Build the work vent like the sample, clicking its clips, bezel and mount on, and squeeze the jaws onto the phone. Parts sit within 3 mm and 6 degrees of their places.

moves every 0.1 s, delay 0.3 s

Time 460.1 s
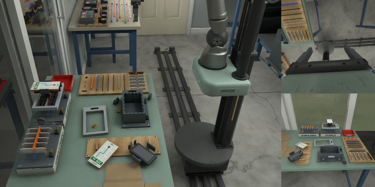C536 R494639624500600500492500600110e583567611

hold
B500505500
B500518500
B500534500
B500545500
B500549500
B500544500
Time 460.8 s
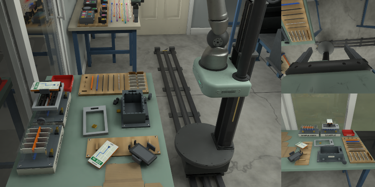C536 R495639616500600500492500600110e583567604

B500532500
B500515500
hold
hold
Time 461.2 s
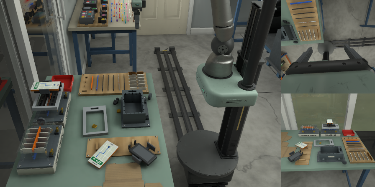C536 R496638597500600500492500600110e585567585

hold
hold
hold
R495505496500504500491
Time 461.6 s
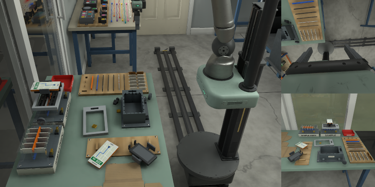C536 R496639597500600500492500600110e585567584

R490511492500509500467
R481520485500517500500
R474527480500523500472
R469532476500527500500
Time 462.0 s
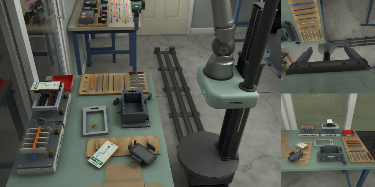C536 R494641595500600500499500600080e583567584

R468533475500529500480
R468534475500529500500
R468534475500529501489
R468533475500529501500
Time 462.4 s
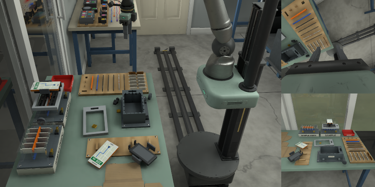C536 R481654585501600500537500593032e568573583

R468533475500529501495
R467534474500528501500
R468534475500529500500
R468534475500529500500
